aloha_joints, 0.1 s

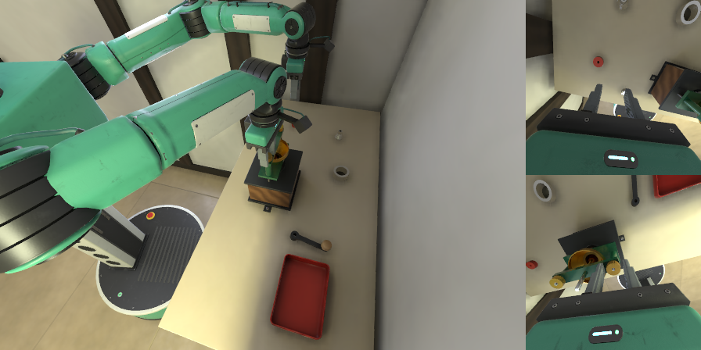R joints 117 7 -114 74 -58 80 78, 644 21 1019, 0 0 -100, -33 -94 0, 34. L joints 101 40 -94 69 97 -96 -158, 716 332 1000, -1 0 -100, -13 -99 1, 42. Torso joints 552. Base. Camera 688 -379 1474, -9 60 -80, 100 7 -6
[1.765, 0.704, -1.642, 1.213, 1.696, -1.677, -2.759, 0.38, 2.042, 0.124, -1.994, 1.290, -1.020, 1.390, 1.354, 0.31, 0.552, 0.000, 0.000, 0.000]

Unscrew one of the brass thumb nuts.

[1.765, 0.704, -1.642, 1.213, 1.696, -1.677, -2.759, 0.38, 2.080, 0.105, -2.059, 1.289, -0.955, 1.354, 1.851, 0.31, 0.552, 0.000, 0.000, 0.000]
